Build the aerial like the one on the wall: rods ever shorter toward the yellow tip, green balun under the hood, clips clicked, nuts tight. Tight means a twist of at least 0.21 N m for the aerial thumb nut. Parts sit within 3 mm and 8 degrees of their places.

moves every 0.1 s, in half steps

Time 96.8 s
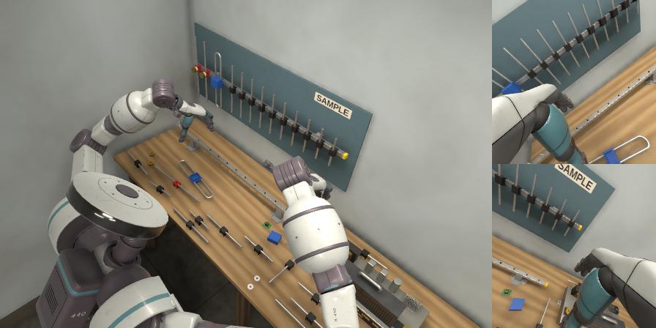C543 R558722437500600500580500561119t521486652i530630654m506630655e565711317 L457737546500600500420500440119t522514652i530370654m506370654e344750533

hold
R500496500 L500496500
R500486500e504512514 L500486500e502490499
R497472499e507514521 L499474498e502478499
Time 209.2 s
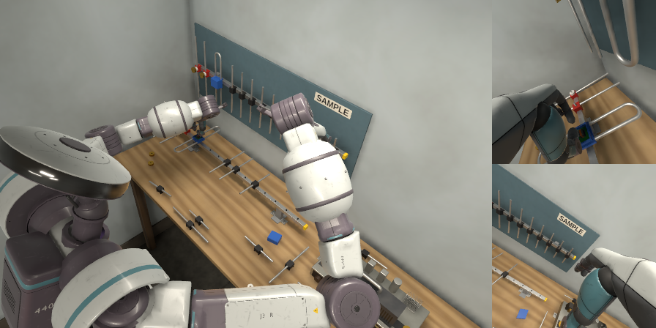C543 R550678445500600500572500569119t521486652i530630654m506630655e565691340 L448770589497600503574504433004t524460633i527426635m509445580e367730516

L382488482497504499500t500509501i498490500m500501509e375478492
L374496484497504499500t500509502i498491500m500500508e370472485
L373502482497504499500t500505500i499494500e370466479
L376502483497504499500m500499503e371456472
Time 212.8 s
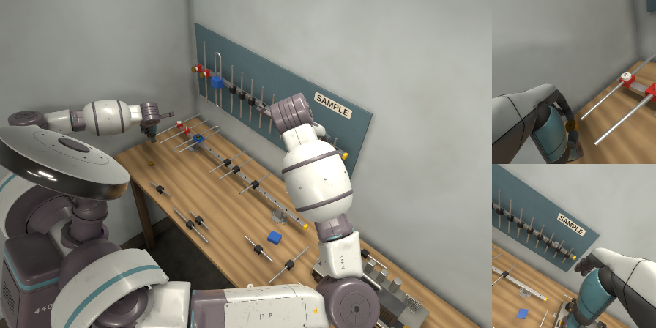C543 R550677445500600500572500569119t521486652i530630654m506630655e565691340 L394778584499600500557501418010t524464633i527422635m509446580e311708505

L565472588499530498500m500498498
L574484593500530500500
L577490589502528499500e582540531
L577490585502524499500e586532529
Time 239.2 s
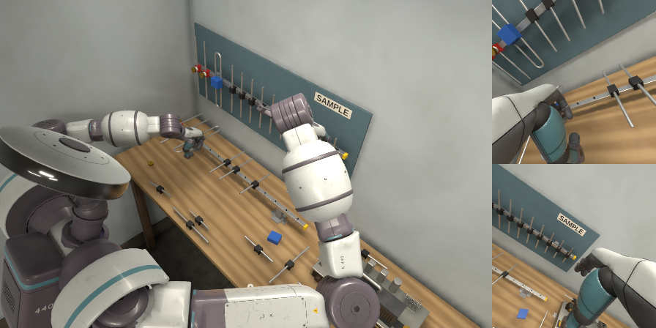C543 R550678445500600499572500569119t521486652i530630654m506630655e565691340 L452773554500600502452502412019t524469633i525415635m509445592e324720509

L554518380498508501500e534538503
L554518380498508501500e540542503
L554518382498508501500
L554518382498510501500
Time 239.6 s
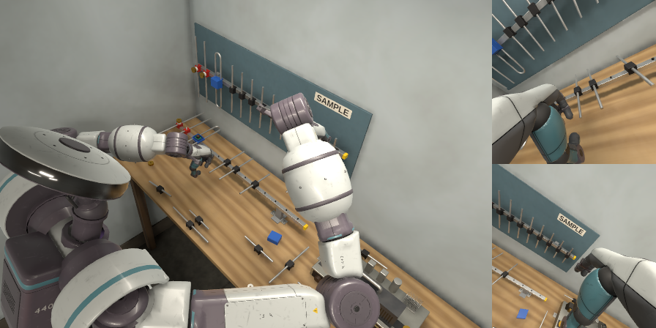C543 R550677445500600500572500569119t521486652i530630654m506630655e565691341 L464777525499600502446501416019t524469633i525415635m509445592e333729509

L554520382498510501500
L553518382500508500500e566554496
L553518382500508500500e571554494
L554518382498508501500e578558489
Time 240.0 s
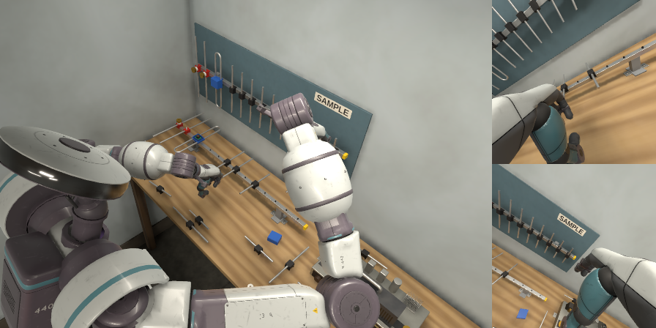C543 R550678445500600499572500569119t521486652i530630654m506630655e565691341 L474780503500600502442501419019t524469633i525415635m509445592e346741508

L554518380498508501500e584562484
L554516382500510500500e588560478
L554518382500510500500e591558475
L554518382498508501500e595556469
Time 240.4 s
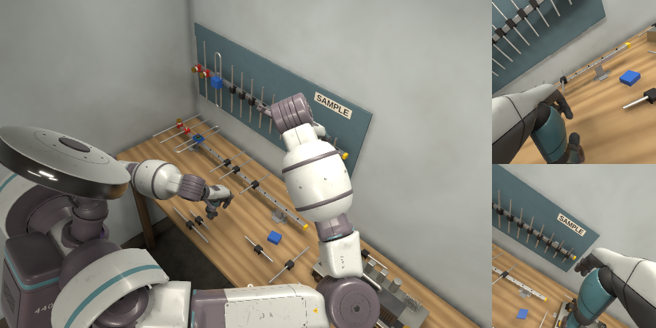C543 R550677445500600500572500569119t521486652i530630654m506630655e565691341 L486784477500600502436501423019t524469633i525415635m509445592e365753504

L552520381498508501500e597556463
L553518382498508501500e600552458
L553518382500506500500e601548451
L554516382500506500500e600544445
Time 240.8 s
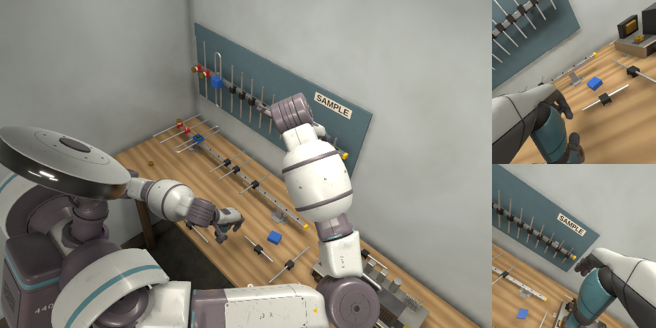C543 R550677445500600499572500569119t521486652i530630654m506630655e565691341 L498788449500600501432501427019t524469633i525415635m509445592e386764495

L554518380500508500500e599540441
L552518381498508501500e595536436
L553516382498506501500e593532433
L552516387500506500500e588526430
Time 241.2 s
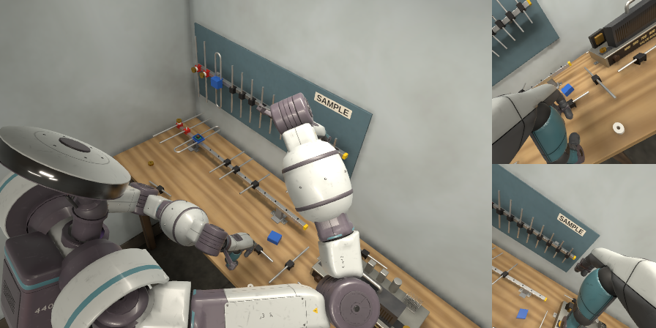C543 R550677445500600499572500569119t521486652i530630654m506630655e565691341 L508791427499600501429500430019t524469633i525415635m509445592e407772481

L545518396e574522434
L540520414499504498500e558518443
L527528441e531516461
L514532466e510512476
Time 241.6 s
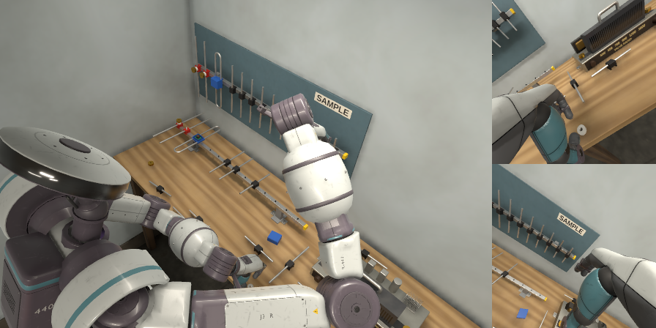C543 R550678445500600500572500569119t521486652i530630654m506630655e565691341 L516797407499600501427501432019t524469633i525415635m509445592e420776469

L505520487
L500508496
hold
hold
hold
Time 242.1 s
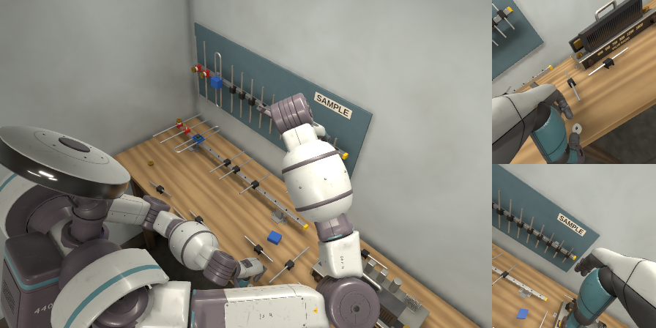C543 R550678445500600500572500569119t521486652i530630654m506630655e565691340 L517799406500600501427501432019t524469633i525415635m509445592e420777467

hold
L503516501t500497500i500503500
L507532501t500495500i500504500
L505536502i500504500
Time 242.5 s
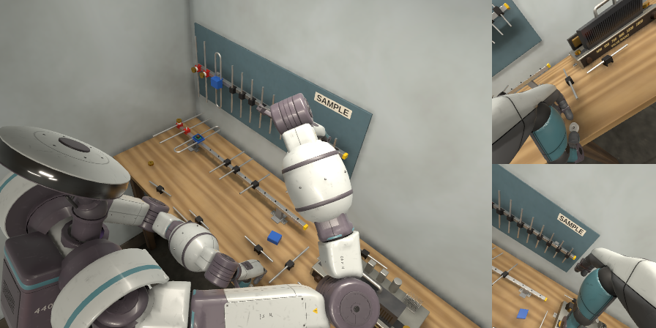C543 R550678445500600500572500569119t521486652i530630654m506630655e565691340 L517802406500600501427500432016t524467633i526417635m509445592e419778467

L503526501i500504500
L500516500i501504500
Lt500498500i500504501
hold
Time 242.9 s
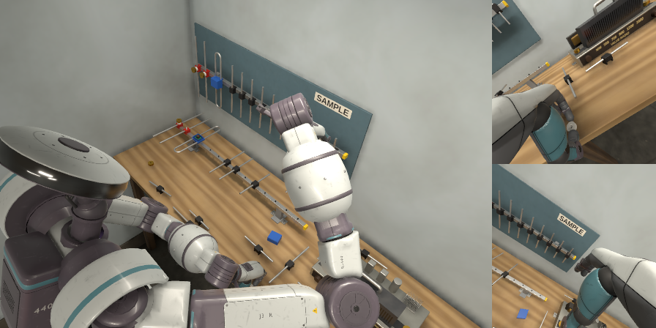C543 R550677445500600500572500569119t521486652i530630654m506630655e565691340 L518805407500600501427501432010t524464633i526422634m509445592e417779466

Lt500497501i500503502
Li500503502
Lt500497500i500503501
Lt500499499i500501500
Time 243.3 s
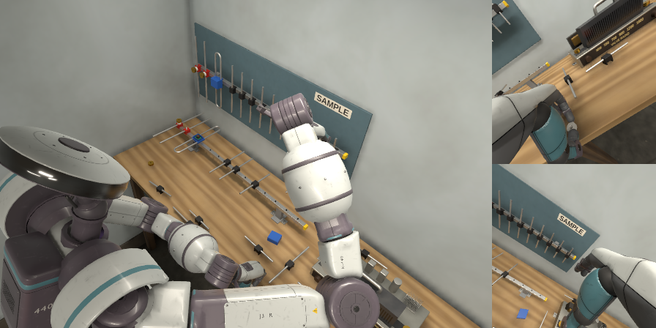C543 R550678445500600500572500569119t521486652i530630654m506630655e565691340 L518804407501600501427501432007t524462633i527425635m509445592e417779466

Lt501495497i501504498m500500497
Lt501492496i501508496m500501496
Lt501491497m500500496
L498502501t501490497i501509497m500500496
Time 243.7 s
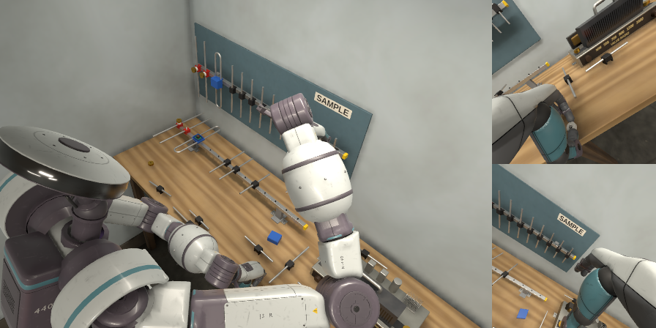C543 R550678445500600500572500569119t521486652i530630654m506630655e565691340 L518805407500600501427501432006t524461632i527425633m509446588e417779466

L498498501m500500496
L500494500i502510497m500500496
L500492500t502490496m500500496
hold
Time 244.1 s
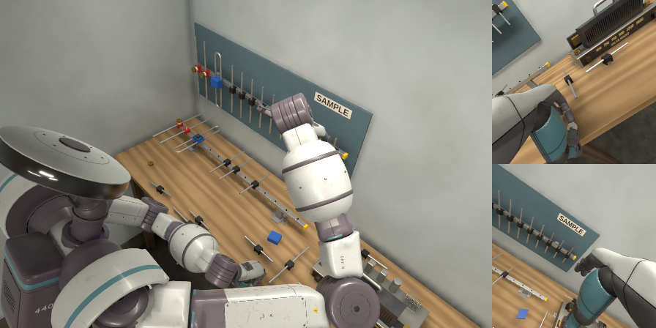C543 R550678445500600500572500569119t521486652i530630654m506630655e565691340 L518804407500600501427501432005t524461633i527426635m509445583e418779466

L500496500m500500496
hold
hold
L499484503m500499498e509492507
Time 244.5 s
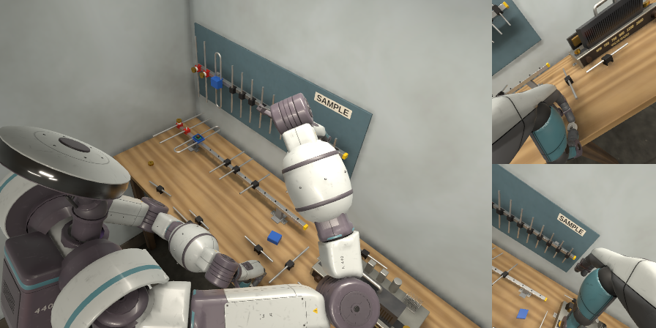C543 R550678445500600500572500569119t521486652i530630654m506630655e565691340 L518803407500600501427500432005t524461633i527426635m509445580e418779466

L496468510e511486515
L478462540e484484535
L457468572e450482556
L439476597e419478571
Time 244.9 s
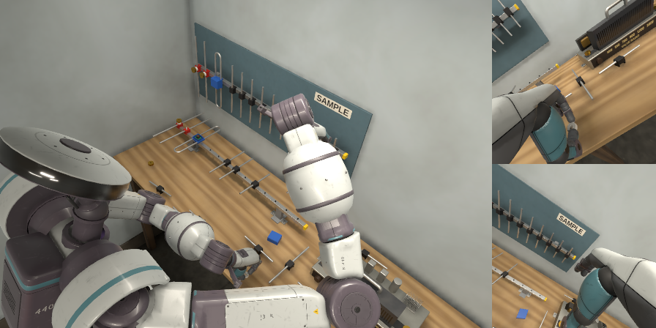C543 R550678445500600500572500569119t521486652i530630654m506630655e565691341 L512796417500600501427501432006t524461633i527426635m509444578e414775474

L433480609500500500500e402472576
L432482611e393466575
L432484611502500499500e388460573
L432484611e383454569
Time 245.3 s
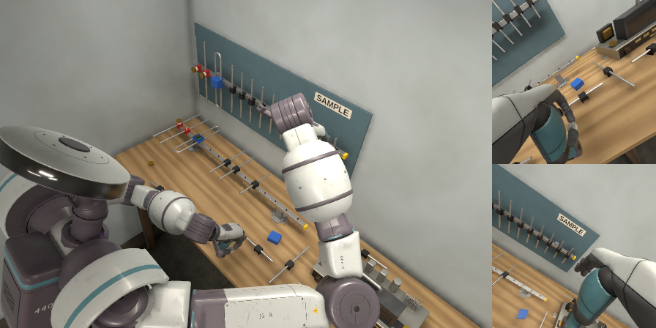C543 R550678445500600500572500569119t521486652i530630654m506630655e565691340 L497792441501600502427502432006t524461633i527426635m509444578e392768490

L432484611e380448561
L430482612500500500500e378440556
L430484612e375434548
L432484611e376428541
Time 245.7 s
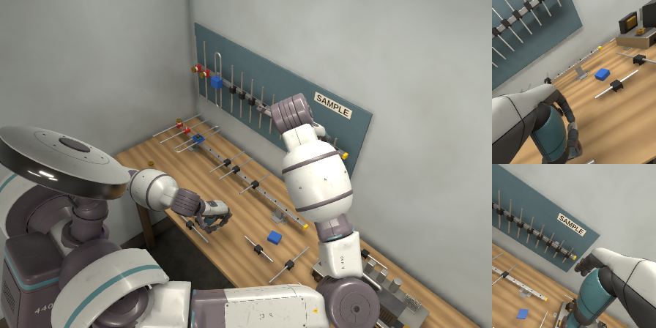C543 R550678445500600500572500569119t521486652i530630654m506630655e565691340 L483788465501600501427502432006t524461633i527426635m509444578e366756502

L434482612e378422534
L434482612501500497500e380416524
L437482613e386412518
L440484616e396412511
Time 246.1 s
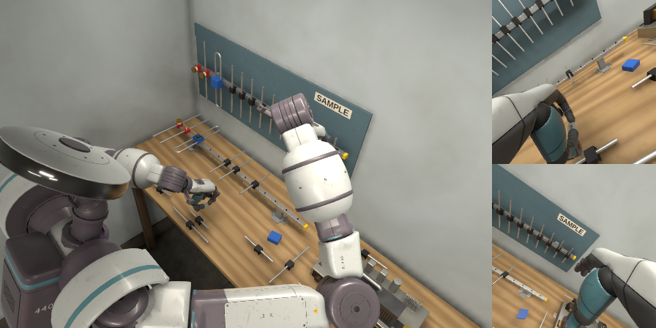C543 R550678445500600500572500569119t521486652i530630654m506630655e565691340 L469785489502600502427503432006t524461633i527426635m509444578e341738508

L446484618e408416504
L453484622e422422500
L459484624501500497500e434428497
L461486625e446438496
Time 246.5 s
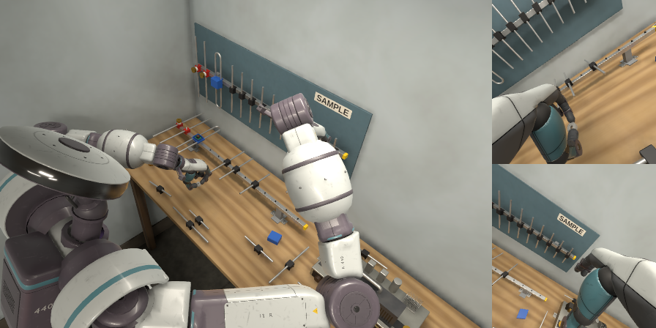C543 R550678445500600500572500569119t521486652i530630654m506630655e565691340 L459781515503600502427503432006t524461633i527426635m509444578e324722508

L467484627e460448497
L469484628501498497500
L468486626
L466486625
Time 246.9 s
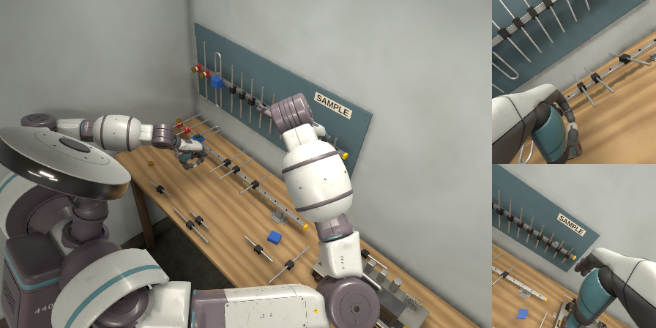C543 R550678445500600500572500569119t521486652i530630654m506630655e565691341 L453778542504600502427504432006t524461633i527426635m509444578e317712508

L467484627501500497500
L467484627
L468484626
L468486626e512494508
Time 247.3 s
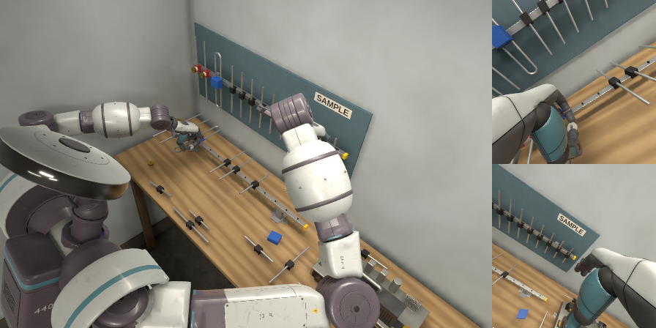C543 R550677445500600500572500569119t521486652i530630654m506630655e565691341 L446775569505600502427505432006t524461633i527426635m509444578e317710508

L468486626
L468484624501500497500
L468486620
L472490609
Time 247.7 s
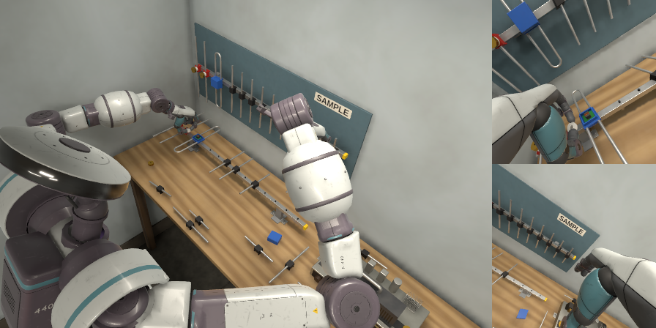C543 R550678445500600500572500569119t521486652i530630654m506630655e565691341 L439771596506600502427506432006t524461633i527426635m509444578e322711510

L476498593t503490496i501509495
L485516563
L491526536
L495522515
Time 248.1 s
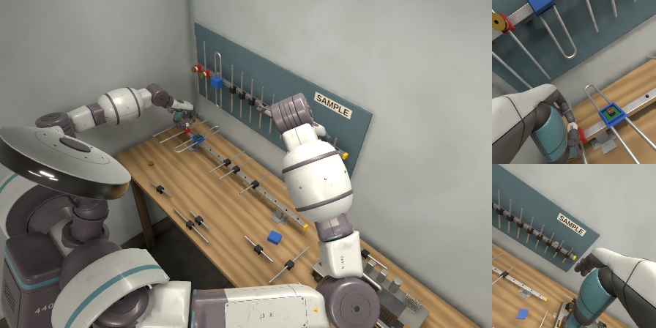C543 R550678445500600500572500569119t521486652i530630654m506630655e565691341 L436775608506600502427506432006t525462633i527426635m509444578e329714513

hold
hold
hold
hold
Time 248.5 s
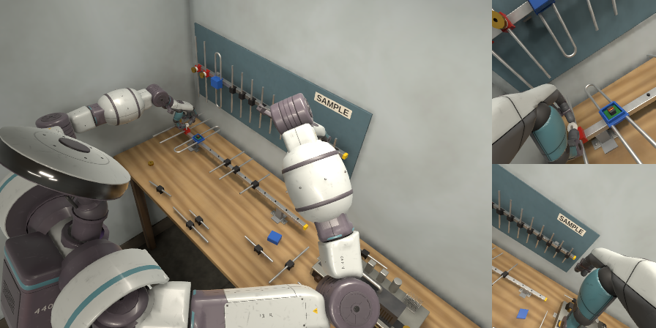C543 R550678445500600500572500569119t521486652i530630654m506630655e565691341 L436775608506600502427506432006t525462633i527426635m509444578e329715513

hold
L502502499
hold
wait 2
L498502501
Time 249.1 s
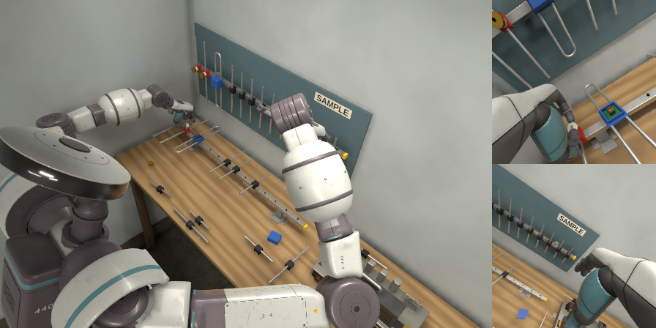C543 R550678445500600500572500569119t521486652i530630654m506630655e565691341 L436775608506600503427506432006t525462633i527426635m509444578e329715513

L496506502
L496508502
L498506501502500499500
L500506500
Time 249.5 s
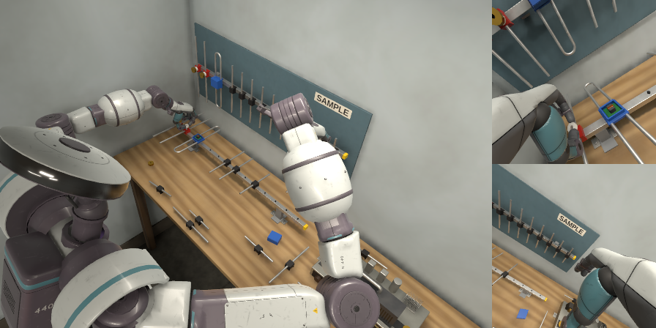C543 R550678445500600500572500569119t521486652i530630654m506630655e565691341 L436777608506600503427507432006t525462633i527426635m509444578e329715512

L500508500
L500512500
L500500500
hold
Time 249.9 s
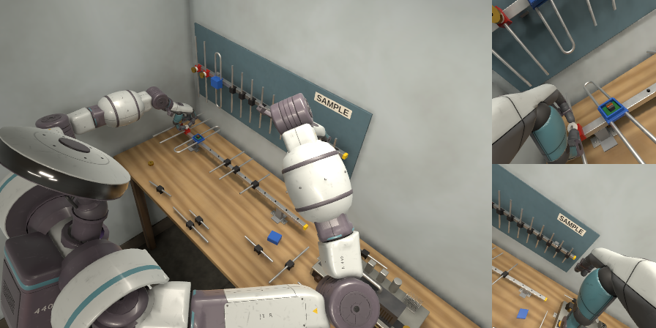C543 R550678445500600500572500569119t521486652i530630654m506630655e565691341 L436778608506600503427507432006t525462633i527426634m509444578e329716512

hold
hold
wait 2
L500504500
L500506500502500499500
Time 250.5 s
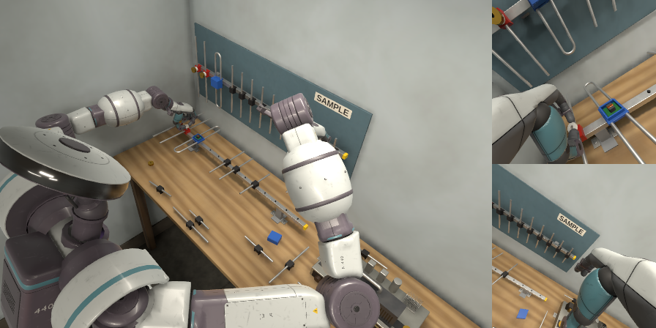C543 R550678445500600500572500569119t521486652i530630654m506630655e565691341 L436777608506600503427507432006t525462633i527426634m509444578e329716512

hold
hold
hold
L498500501
hold
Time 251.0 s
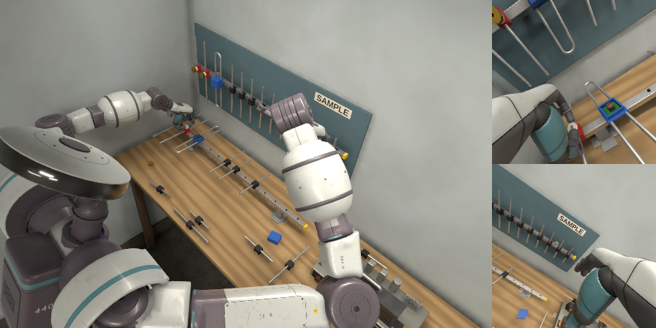C543 R550678445500600500572500569119t521486652i530630654m506630655e565691341 L435778608507600504427508432006t525462633i527426634m509444578e328716512

L499500498
L501500497
L502500499
hold
L503500501
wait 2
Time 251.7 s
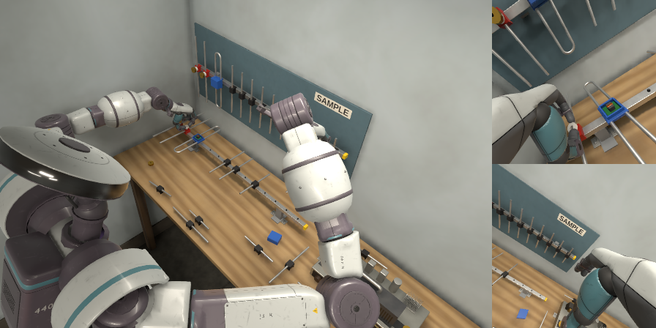C543 R550677445500600500572500569119t521486652i530630654m506630655e565691341 L436778608507600504427508432006t525462633i527426634m509444578e329716512

hold
L500500500
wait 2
L500504500
L500508500t501489495
L500512500
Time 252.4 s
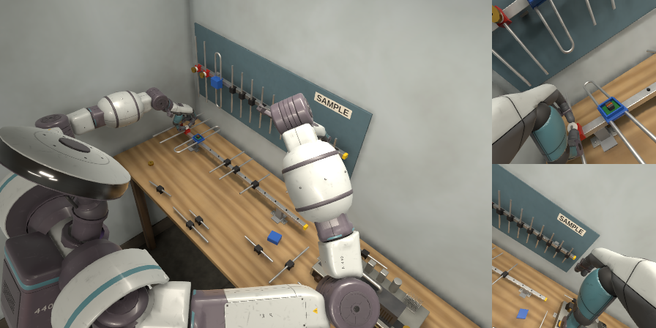C543 R550678445500600500572500569119t521486652i530630654m506630655e565691340 L436779608507600504427508432006t525462633i527426634m509444578e329716512

L500512500
L500512500
L500512500
L500508500
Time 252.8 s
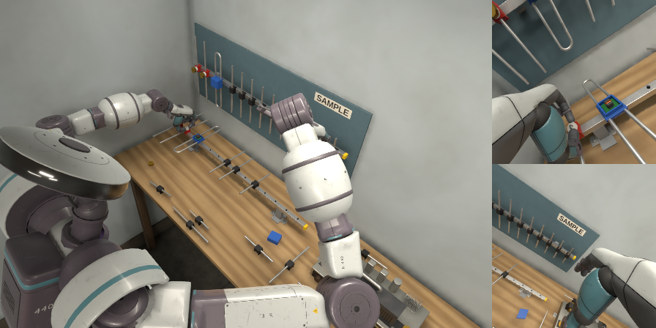C543 R550677445500600500572500569119t521486652i530630654m506630655e565691341 L436781608507600504427508432006t525462633i527426634m509444578e329717512

L500500500
hold
hold
hold
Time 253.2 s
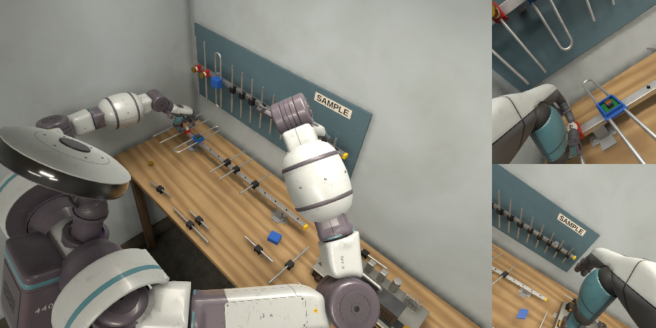C543 R550678445500600500572500569119t521486652i530630654m506630655e565691341 L436781608507600504427508432006t524462633i527426634m509444578e329717512

hold
hold
L500502500t501494498i501505498
L500504500t500499500i500501500
L500500500t500501500i500499500
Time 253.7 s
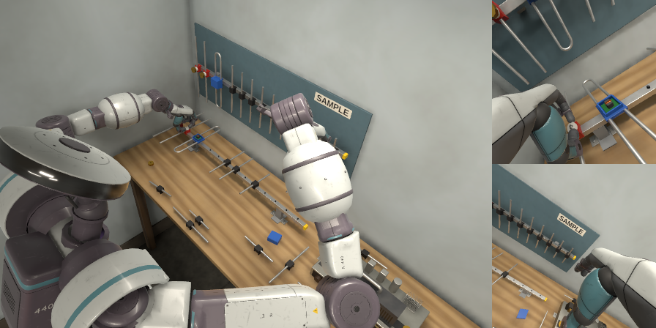C543 R550677445500600500572500569119t521486652i530630654m506630655e565691341 L436781608507600504427508432006t524462633i527426634m509444578e329717512

L500494500
L500470500t500502500i500499500
L493446494i500499500
L468446466501500502500t500505500i499495499
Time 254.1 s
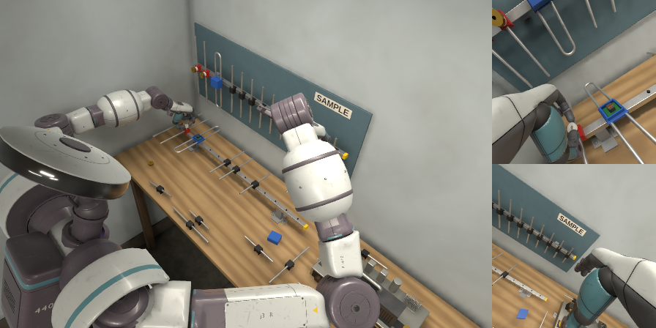C543 R550678445500600500572500569119t521486652i530630654m506630655e565691341 L435775607507600504427508432009t524464633i527424635m509444578e327715512

L440466434499500503500t500507501i499491500m500501506
L421482416499500503500t500506500i499491500m500501507
L414490410497500503500i499494501m500499509
L414496408m500500508
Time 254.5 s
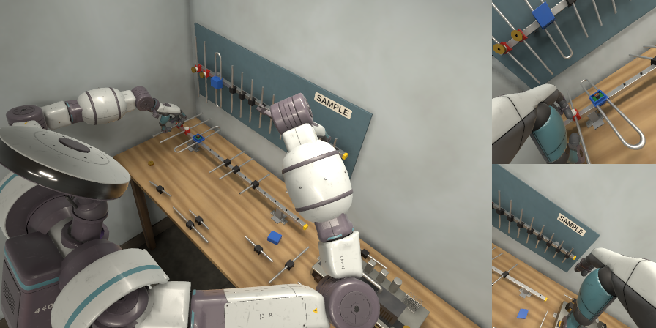C543 R550677445500600500572500569119t521486652i530630654m506630655e565691341 L423770594505600505427507432020t524470633i526415635m509445584e308701504

L416500409494500502500m500500506
L419512410495500504500m500501504
L422530413495500504500
L433560428e466442466
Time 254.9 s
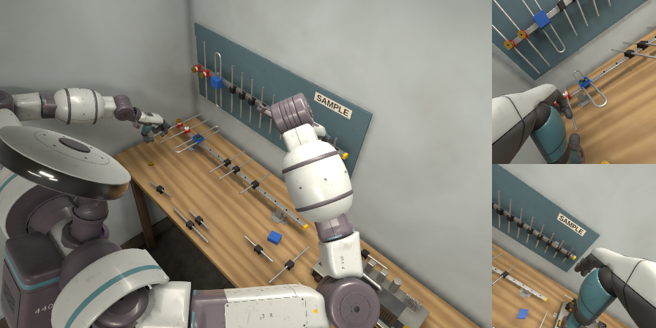C543 R550678445500600500572500569119t521486652i530630654m506630655e565691340 L403772573502600503427504431021t524471633i525413635m509446592e294679494

L450584447494500502500
L470594469
L486594487497500503500
L497576497
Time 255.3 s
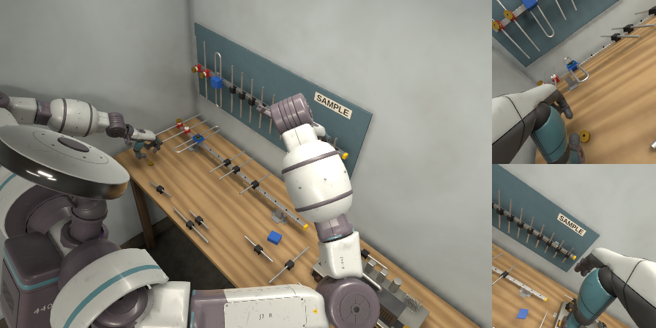C543 R550678445500600500572500569119t521486652i530630654m506630655e565691340 L395791565501600501427501431021t524471633i525413635m509446592e293679493

L500556500
L499530498
hold
hold
